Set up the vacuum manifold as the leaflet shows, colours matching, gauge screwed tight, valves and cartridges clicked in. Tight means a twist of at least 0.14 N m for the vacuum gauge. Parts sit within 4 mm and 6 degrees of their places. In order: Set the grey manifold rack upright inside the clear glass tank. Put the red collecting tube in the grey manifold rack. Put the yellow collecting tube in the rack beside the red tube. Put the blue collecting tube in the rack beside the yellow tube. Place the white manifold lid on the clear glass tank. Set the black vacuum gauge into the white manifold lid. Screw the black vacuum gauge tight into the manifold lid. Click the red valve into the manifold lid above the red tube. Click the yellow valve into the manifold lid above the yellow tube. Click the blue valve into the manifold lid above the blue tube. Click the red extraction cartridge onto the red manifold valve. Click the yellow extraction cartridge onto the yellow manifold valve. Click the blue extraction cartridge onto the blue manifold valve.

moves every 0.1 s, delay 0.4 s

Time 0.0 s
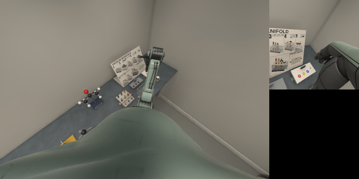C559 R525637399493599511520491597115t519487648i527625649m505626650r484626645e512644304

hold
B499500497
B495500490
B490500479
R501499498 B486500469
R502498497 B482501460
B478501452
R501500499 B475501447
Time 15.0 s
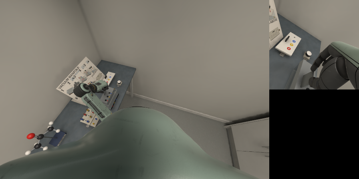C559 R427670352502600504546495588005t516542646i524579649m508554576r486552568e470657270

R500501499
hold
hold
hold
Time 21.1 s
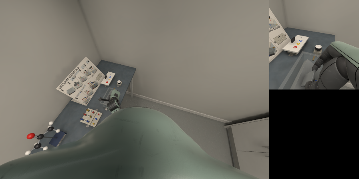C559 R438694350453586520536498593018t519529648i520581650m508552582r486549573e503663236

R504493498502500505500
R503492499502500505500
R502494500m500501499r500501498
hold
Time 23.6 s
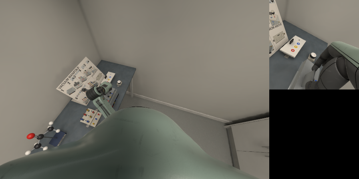C559 R431673353491599507535497593019t519529648i521581650m508554576r486551567e478660265

R498499501498500494500
R499499500499500497500
hold
Rt507544483
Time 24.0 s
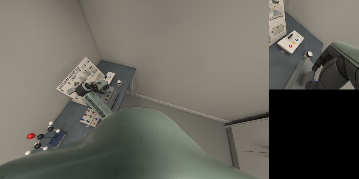C559 R429672353511599500534496594019t519529648i521581650m508554576r486551567e470657271

hold
R500499500500500499500
R500500500499501498500
R499500499498501497500
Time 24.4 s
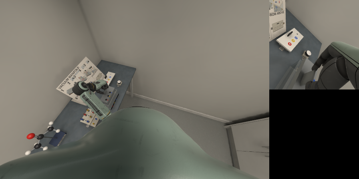C559 R428672353515599499534496594019t519529648i521581650m508554576r486551567e469656272

R499501499499501497500
R500501500
R500502500
R500504500499500500500
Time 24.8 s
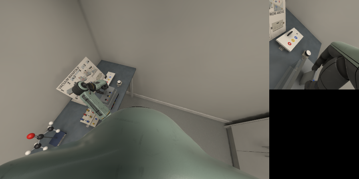C559 R428672353517599498535496594019t521529648i521581650m508554576r486551567e468656273

hold
Rt504543483
hold
hold
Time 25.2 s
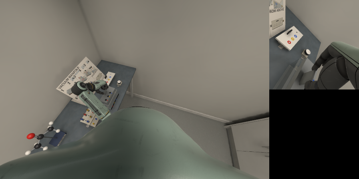C559 R428673353519598497535496594019t521529648i521581650m508554576r486551567e467655273

R501499499500499499500
R501499499499497498500
R500500500498497498500
R500500500499498498500
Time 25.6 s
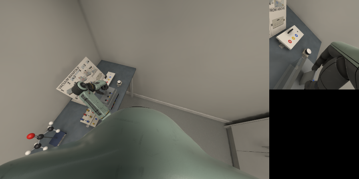C559 R428674353519598496535497594019t521529648i521581650m508554576r486551567e467655273

hold
R500500499
hold
hold
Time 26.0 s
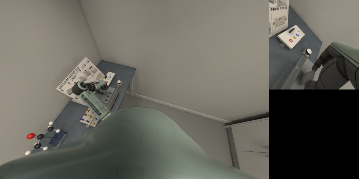C559 R428674353522597496532497595019t521529648i521581650m508554576r486551567e467655273

Rt503543483
hold
R500499500
R500499500499500500500
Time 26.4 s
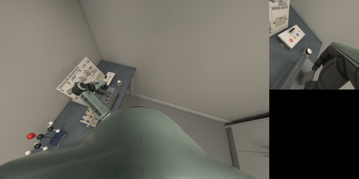C559 R428674353522597496531497595019t521529648i521581650m508554576r486551567e467656273

R500500501
R500502501
R500505500
hold
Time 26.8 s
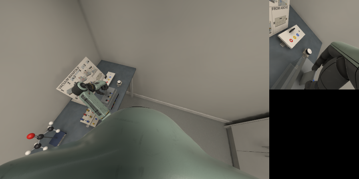C559 R428675353522597495531497595019t520529648i521581650m508554576r486551567e467655273

hold
R500499500
hold
R500501500
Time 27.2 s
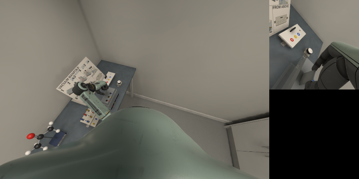C559 R428676353522597495531498595019t520529648i521581650m508554576r486551567e468656273

R500508500
R500516500
R500521499
R500523499
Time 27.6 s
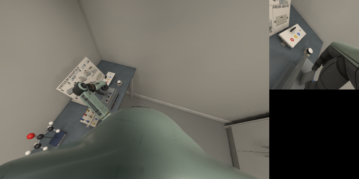C559 R428677353522597495531498595019t520529648i521581650m508554576r486551567e468656273

R500524499500501500500
R500524500
R500521500
R501518500
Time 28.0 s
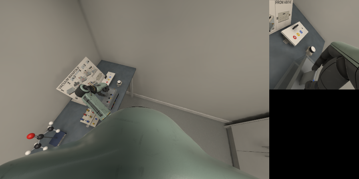C559 R428686353522597495532498595019t520529648i521581650m508554576r486551567e470657271

R500514500501500500500
R500510499
hold
hold
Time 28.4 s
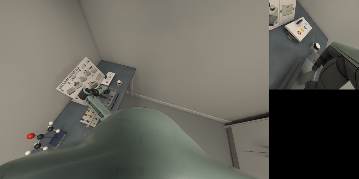C559 R428696353522597495532498595019t520529648i521581650m508554576r486551567e472658269

hold
R500500500t502533489i505467488
Rt501512497i502488497
Rt501500500i501500500
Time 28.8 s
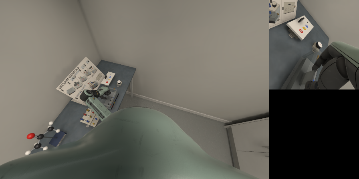C559 R428698353522597495532497595019t520529648i521581650m508554576r486551567e472658269

Rt501500500i500501500
Rt501500500
R500498500t500500499i500500499
R500489500t500498500i500502500
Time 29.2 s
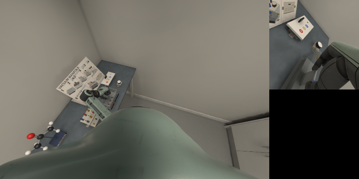C559 R428698353522597495532497595021t520528648i520582650m508554576r486551567e472658268

R500480500t500494500i500506500m500499504r500499504
R498478498t500493500i500508500m500498508r500499506
R494483494500498501500t500497500i500505500m500498509r500499506
R486488487501494502500i500501500m500500507r500499506
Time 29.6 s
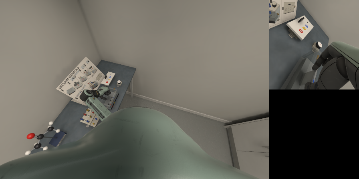C559 R428696353522597495532497595024t520526648i520584650m508554576r486551567e472658269

R477492478501491503500t500501500m500501505r500499506
R469494470501487504500r500499505
R463496465502485505500m500500502
R460499462502484506500i499500500
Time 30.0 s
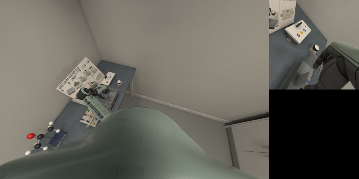C559 R425689350521598497529497596031t520521648i520591650m508552586r486550574e471658268

R459501462501483507500
R460502462500483507500
R461503463500484506500
R463504466500485506500
